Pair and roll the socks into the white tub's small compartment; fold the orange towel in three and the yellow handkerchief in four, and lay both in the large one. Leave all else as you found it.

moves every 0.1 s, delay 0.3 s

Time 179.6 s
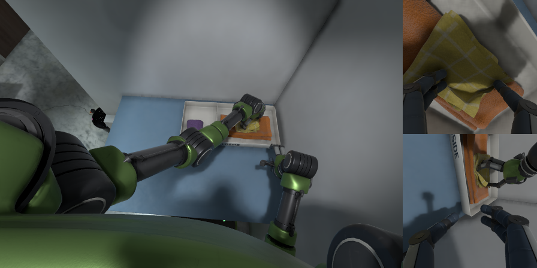C563 R579683319508570571507428569039t500471646i512527647m488527647e550653211 L569709376503600502583497556088t500554645i512449647m488449647e494632305 E515563

L499475495500505500500t500494500i500505500m500504500
L499467494500506500500t500488500i500510500m500510501
L498461492500507500500t500484500i500513500m500513501
L499459492500508500500t500503500i500499500m500499500
L498469494
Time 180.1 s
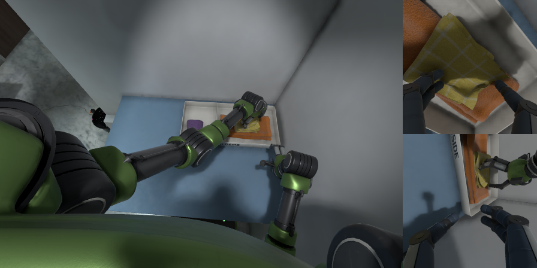C563 R579683319508570571507428569039t500471646i512527647m488527647e550653211 L569703375502600502586497552085t500550645i512449647m488448646e493633304 E515563

L499482496500504500500
Lm500498500
hold
hold
L488485492502502500500t500499500
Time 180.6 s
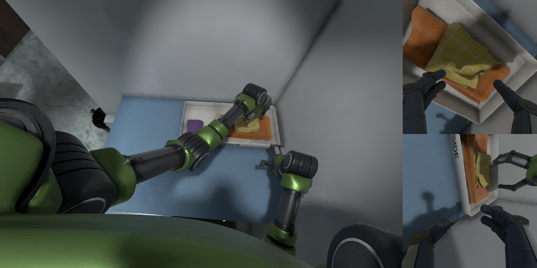C563 R579683319508570571507428569039t500471646i512527647m488527647e550653211 L569692373502600502589497545087t500553645i512448647m488448647e491635302 E515563

L475472484504505500500t500496500i500503500m500503500
L462468475507508500500
L455473470508510501500t500495500i500505500m500505500
L452482467508510501500t500495500i500505500m500505500
L451488467508510502500t500495500i500505500m500505500
L451493467509510502500t500495500i500505500m500505500
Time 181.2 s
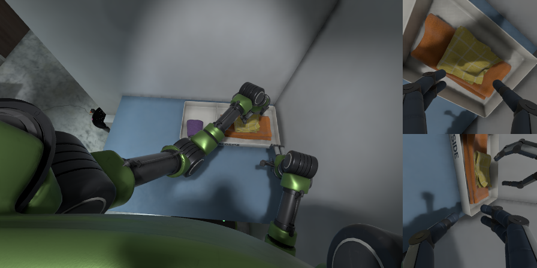C563 R579683319508570571508428569039t500471646i512527647m488527647e550653211 L561685368503600507592495539082t500550645i512450647m488450647e483643294 E515563

L451495467509511502500t500495500i500505500m500505500
L451497467509511502500t500495500i500505500m500505500
L451498467508511502500t500495500i500505500m500505500
L451499467508510503500t500496500i500505500m500505500
L452500467508510503500t500495500i500505500m500505500
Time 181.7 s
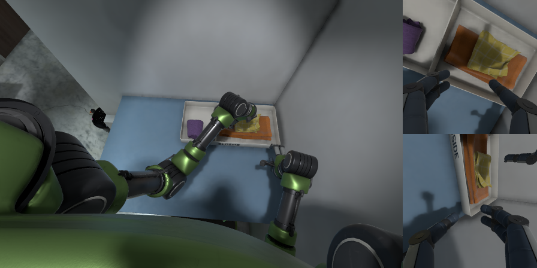C563 R579683319508570571507428569039t500471646i512527647m488527647e550653211 L542680355503598519597492525068t500542645i512458647m488458647e466653277 E515563

L452502467509510504500t500496500i500505500m500505500
L452503467509510504500t500498500i500502500m500502500
L452504467509510504500t500493499i500506499m500506499
L452504468508510504500t500495500i500505500m500505500
L455505469508509504500t500495500i500505500m500505500
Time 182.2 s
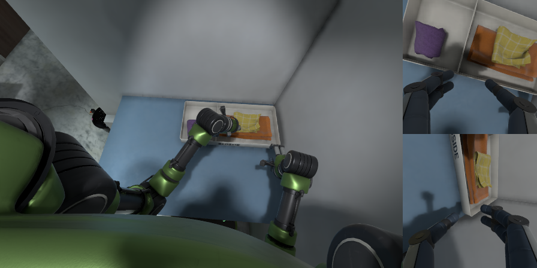C563 R579683319508570571507428569039t500471646i512527647m488527647e551653212 L523680342503595531599494509054t500536645i512465647m488465647e449656259 E515563

L460505473507508504500t500499500i500501500m500501500
L473503481505505503500t500495499i500504499m500504499
Lt500499500i500502500m500502500
Lt500497500i500503500m500503500
L499500499t500501501i500501501m500500501
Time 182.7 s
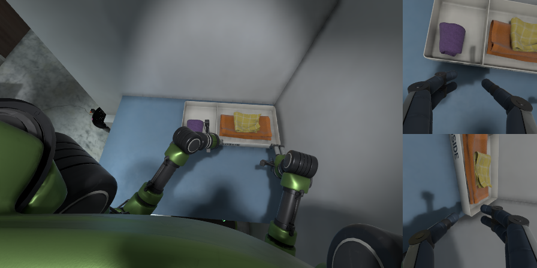C563 R579683319508570571507428569039t500471646i512527647m488527647e551654212 L505682330503591541600499495043t500530645i512470646m488470646e436653240 E515563

L500500500500500500500
L500500499
Lt500501500
hold
hold
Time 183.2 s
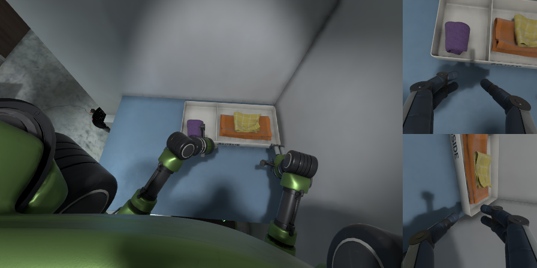C563 R579683319508570571507428569039t500471646i512527647m488527647e551654212 L503682329502591542600500494040t500528646i512472647m488472647e435652238 E515563

hold
hold
hold
hold
hold
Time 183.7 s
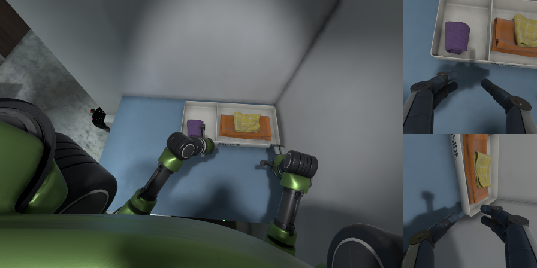C563 R579683319508570571507428569039t500471646i512527647m488527647e551654212 L503682329502591542600500494040t500529646i512472647m488471647e435652238 E515563

hold
hold
hold
hold
hold
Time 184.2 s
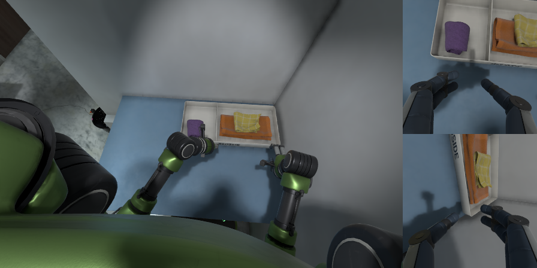C563 R579683319508570571507428569039t500471646i512527647m488527647e551654212 L503682329502591542600500494040t500529646i512472647m488471647e435652238 E515563

done
